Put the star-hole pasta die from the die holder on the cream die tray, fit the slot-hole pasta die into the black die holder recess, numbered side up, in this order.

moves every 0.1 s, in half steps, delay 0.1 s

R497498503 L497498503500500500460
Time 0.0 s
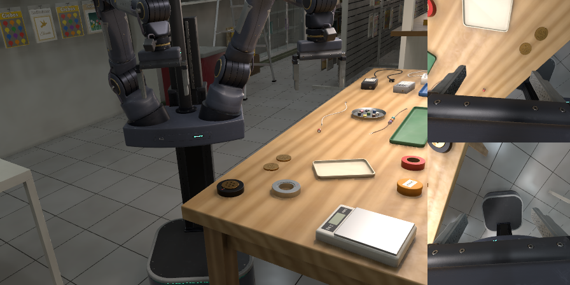C522 R460568517500600500400500503110e415496581 L568571517500600500400500503110e544498591

L486502495500500500460
L470510483500500500460
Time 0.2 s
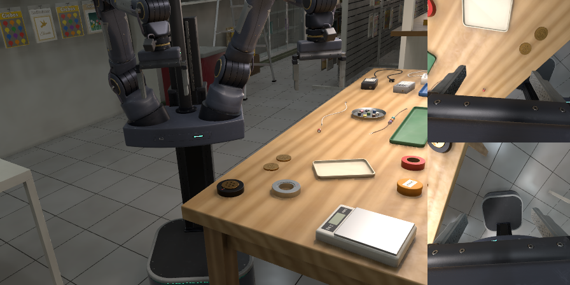C522 R460568517500600500400500503110e415496581 L567572517500600500400500503110e544498590

L448522468
L431530457500500500460
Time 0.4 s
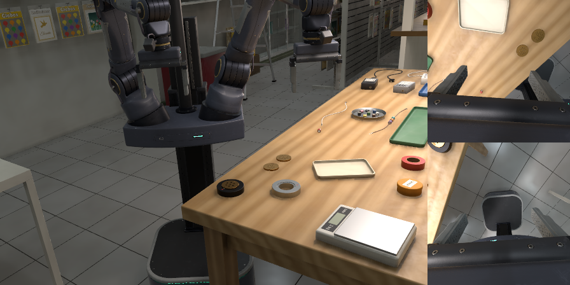C522 R460568517500600500400500503110e415496581 L562574514500600500400500503092e543499588

L421534453499500499468
L418534451
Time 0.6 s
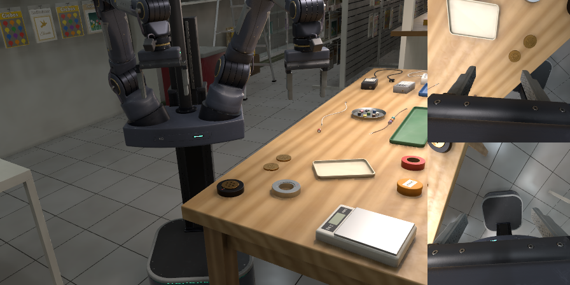C522 R460568517500600500400500503110e415496581 L554578508500600500400500503063e542500584

L418534451
L420534450
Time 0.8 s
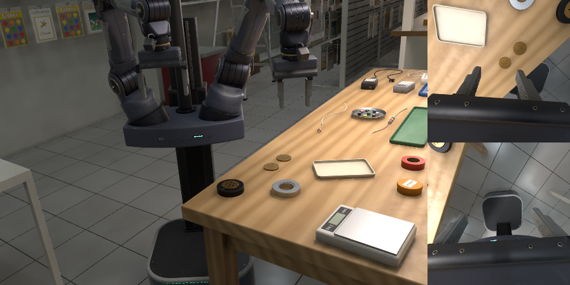C522 R460568517500600500400500503110e416496581 L545582503500600500400500503060e540502578

L419534449
L420532450
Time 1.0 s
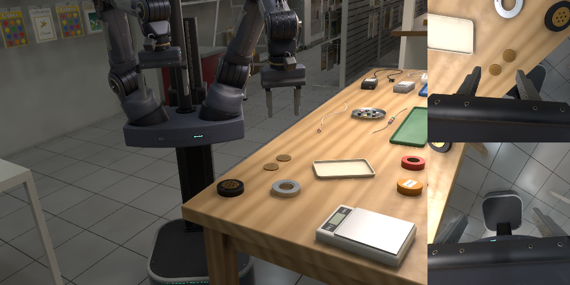C522 R460568517500600500400500503110e415496581 L536586497500600500400500503060e538504572

L418534451
L419534452
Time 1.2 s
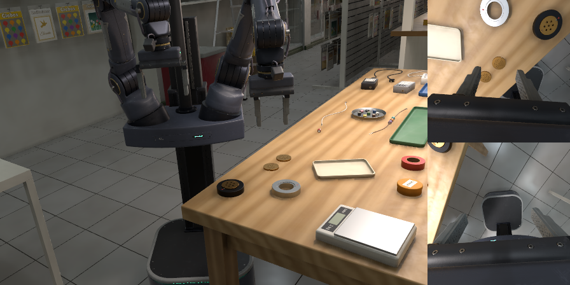C522 R460568517500600500400500503110e415496581 L528590492500600500400500503060e534506566

L420534450
L420534450
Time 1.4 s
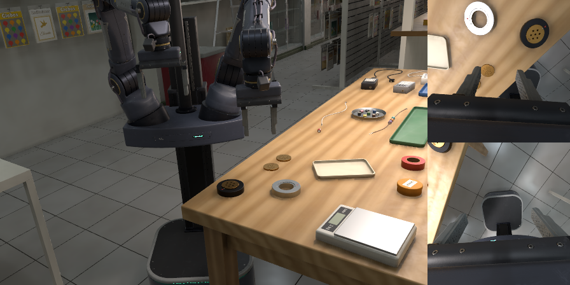C522 R460568517500600500400500503110e415496581 L519594486500600500400500503060e530510560

L423542453
L426552456
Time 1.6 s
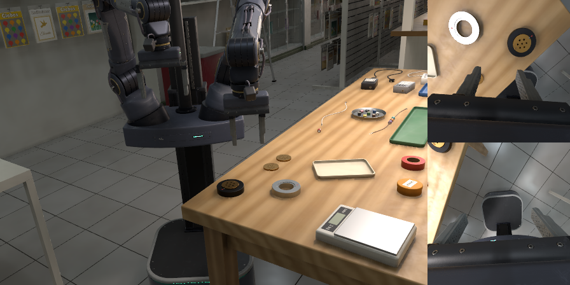C522 R460568517500600500400500503110e415496581 L511598481500600500400500503060e525514554

L441560464
L461562477499500501500
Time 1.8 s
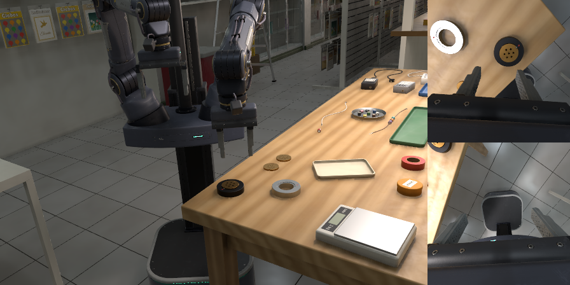C522 R460568517500600500400500503110e415496581 L504605477500600500400500503060e521519548

L480554489
L493540496
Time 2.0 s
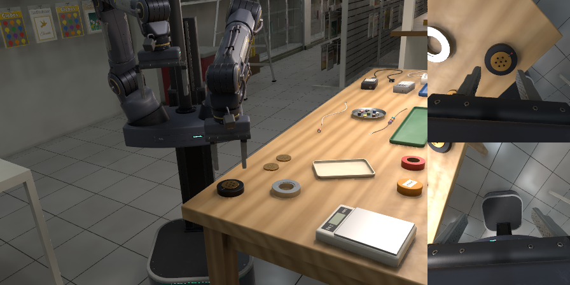C522 R460568517500600500400500503110e415496581 L501611475500600500400500503060e520522545

L497524500
hold
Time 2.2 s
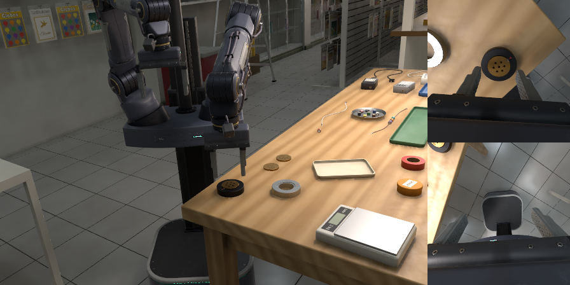C522 R460568517500600500400500503110e415496581 L501614475500600500400500503060e519523544

L500502503
hold
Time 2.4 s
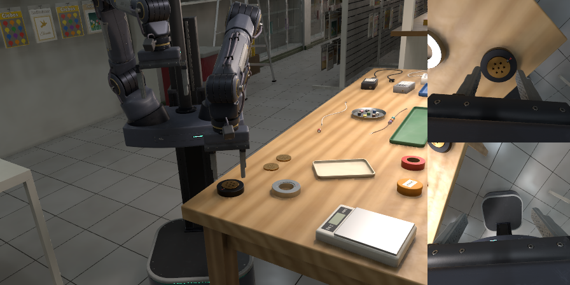C522 R460568517500600500400500503110e415496581 L501615475500600500400500503060e519524544

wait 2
L499496501
L499496504
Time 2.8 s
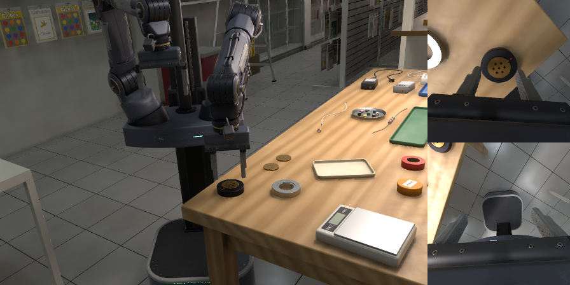C522 R460568517500600500400500503110e415496581 L501615475500600500400500503060e520524544

L499496504
hold
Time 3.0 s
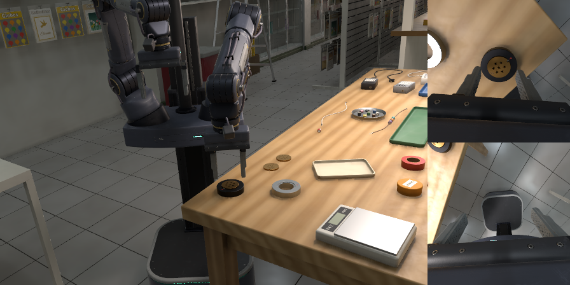C522 R460568517500600500400500503110e415496581 L501614475500600500400500503060e520523545

hold
L499510501
L499520501
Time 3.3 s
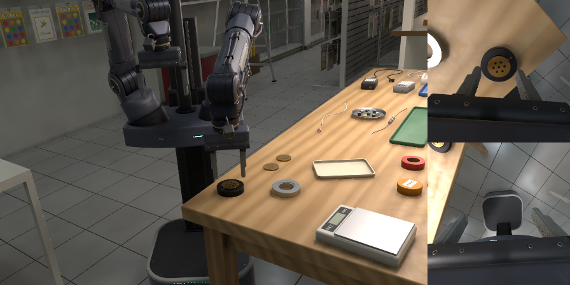C522 R460568517500600500400500503110e415496581 L501614475500600500400500503060e519524544

L499522501
L499518501
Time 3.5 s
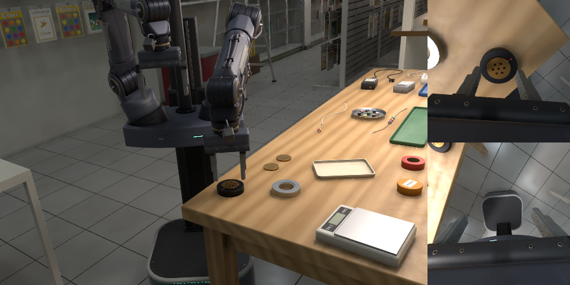C522 R460568517500600500400500503110e415496581 L501617475500600500400500503060e519525544

L499512501
L499506501
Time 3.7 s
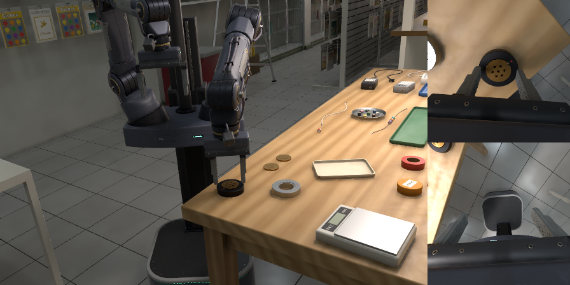C522 R460568517500600500400500503110e415496581 L501619475500600500400500503060e519525543

L499502501
hold
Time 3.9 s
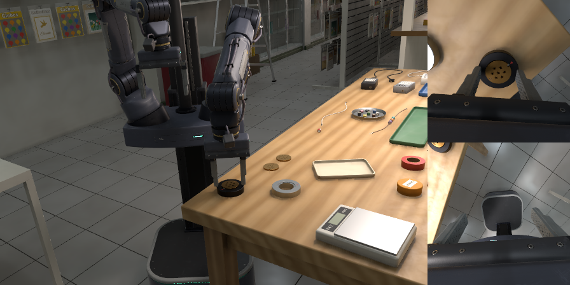C522 R460568517500600500400500503110e415496581 L501620475500600500400500503060e519526543

hold
L500498503500500500477
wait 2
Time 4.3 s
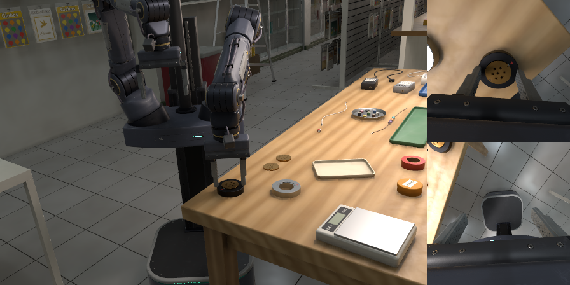C522 R460568517500600500400500503110e415496581 L501620475500600500400500503060e519526543

L499498501
hold
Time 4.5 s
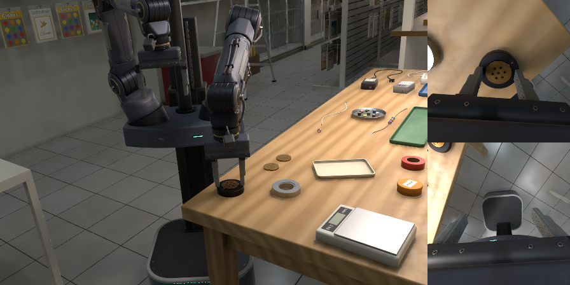C522 R460568517500600500400500503110e415496581 L501620475500600500400500503044e519526543

hold
hold
L499494501
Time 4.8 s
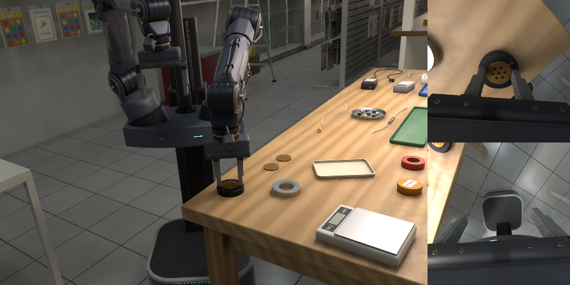C522 R460568517500600500400500503110e415496581 L501620475500600500400500503044e519526543

L499490501500500500490
L497480503
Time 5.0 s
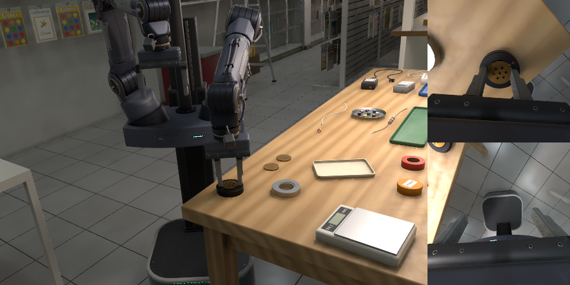C522 R460568517500600500400500503110e415496581 L501619475500600500400500503037e519525543

R499500501 L499472501
hold
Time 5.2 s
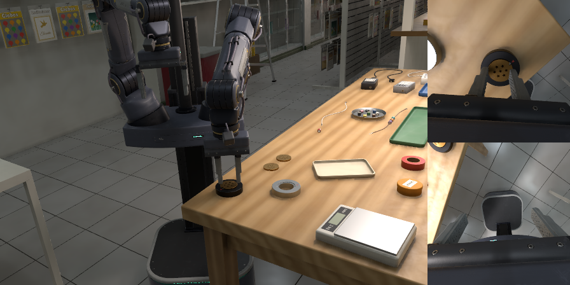C522 R460568517500600500400500503110e415496581 L501616475500600500400500503034e519524544

L500492503
L500498503
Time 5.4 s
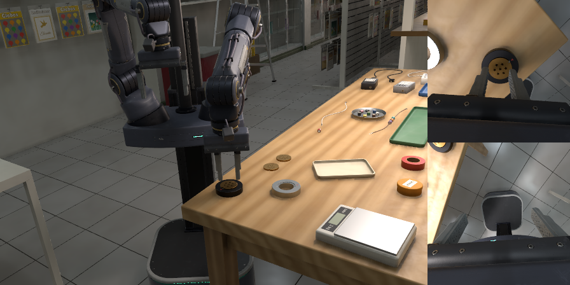C522 R460568517500600500400500503110e415496581 L501615475500600500400500503034e519524544

L499498501500500500526
hold
hold
